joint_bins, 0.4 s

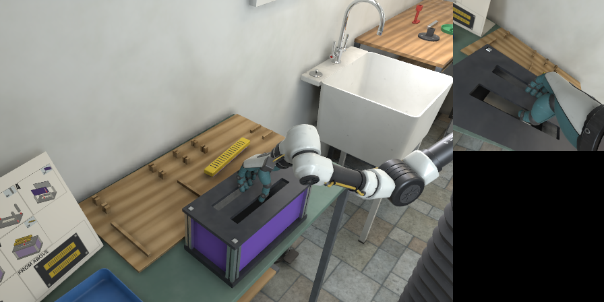R joints 51 -1 68 -28 -92 55, 642 -298 1023, 9 8 -99, 51 -86 -2, 45, tips 15 17 125, 21 77 125, 4 77 125, -13 78 122, -28 80 110. Torso joints 380. Base. Camera 972 423 1742, -26 -76 -60, -95 30 4

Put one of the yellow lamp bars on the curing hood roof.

135 131 135 130 116 121 141 128 126 128 128 130 128 128 129 128 128 129 128 128 129 128 128 128 128 128
